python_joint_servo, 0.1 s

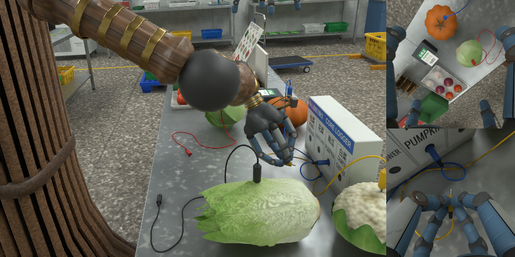R joints 19 62 -106 96 31 -93 -109, 676 -12 63, 46 -27 -85, -87 -31 -37, 11, tips 0 -13 176, 12 0 176, 3 17 177, -16 -3 177. L joints 63 97 -80 102 99 -98 130, 665 385 456, 0 0 -100, 0 -100 0, 195, tips 0 110 179, 110 0 179, 0 -110 179, -110 0 179. Torso joints 443. Camera 478 -913 571, -7 91 -41, 100 5 -5
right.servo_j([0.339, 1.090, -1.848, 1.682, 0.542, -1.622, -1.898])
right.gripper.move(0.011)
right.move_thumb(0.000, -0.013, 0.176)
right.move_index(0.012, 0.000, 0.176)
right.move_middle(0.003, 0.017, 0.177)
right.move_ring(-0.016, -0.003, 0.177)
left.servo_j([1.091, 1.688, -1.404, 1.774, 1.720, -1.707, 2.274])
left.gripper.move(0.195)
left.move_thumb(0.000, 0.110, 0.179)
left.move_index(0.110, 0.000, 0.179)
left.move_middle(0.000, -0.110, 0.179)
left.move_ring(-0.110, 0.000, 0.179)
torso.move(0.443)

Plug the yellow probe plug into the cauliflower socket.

right.servo_j([0.339, 1.100, -1.850, 1.689, 0.546, -1.610, -1.920])
right.gripper.move(0.000)
right.move_index(0.011, 0.000, 0.175)
right.move_middle(0.000, 0.013, 0.175)
right.move_ring(-0.012, 0.000, 0.176)
